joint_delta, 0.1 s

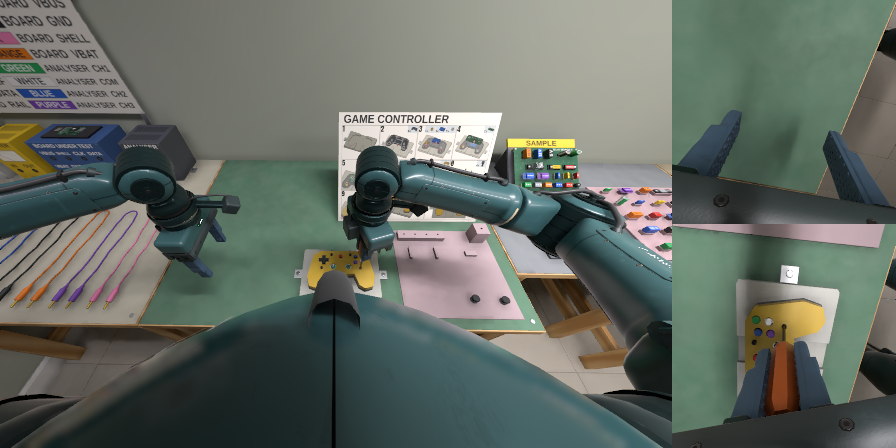R joints 64 27 -75 115 70 -103 156, 363 -63 118, 1 -1 -100, -95 -30 0, 19. L joints 74 67 -84 128 80 -87 -31, 349 256 128, 0 0 -100, -100 2 0, 74. Torso joints 417. Base. Head 0 52. Camera 105 0 535, 62 0 -78, -1 -100 0

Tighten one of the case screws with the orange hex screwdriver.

R503500500500504500481481 B500500500
